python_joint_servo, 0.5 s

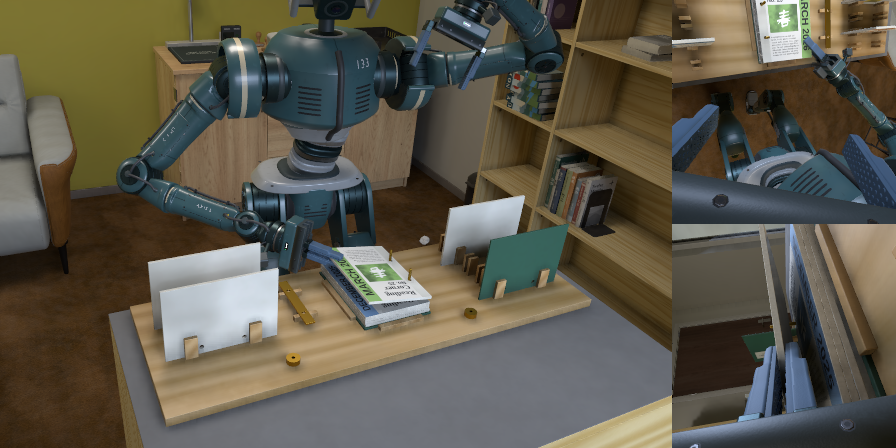R joints -2 47 -41 120 -15 -1 130, 399 -75 905, 66 74 -10, 2 -15 -99, 5. L joints 117 59 -63 119 -48 97 -115, 293 166 1268, 11 -41 -90, -21 -90 38, 110. Torso joints 421. Base. Camera 1456 -485 1609, -82 31 -48, 32 94 6
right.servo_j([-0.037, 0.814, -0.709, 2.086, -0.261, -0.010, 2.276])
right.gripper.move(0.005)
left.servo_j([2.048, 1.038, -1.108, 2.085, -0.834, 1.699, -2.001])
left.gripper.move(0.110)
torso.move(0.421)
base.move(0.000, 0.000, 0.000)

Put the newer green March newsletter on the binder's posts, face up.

right.servo_j([-0.022, 0.822, -0.729, 2.086, -0.262, -0.025, 2.270])
right.gripper.move(0.018)
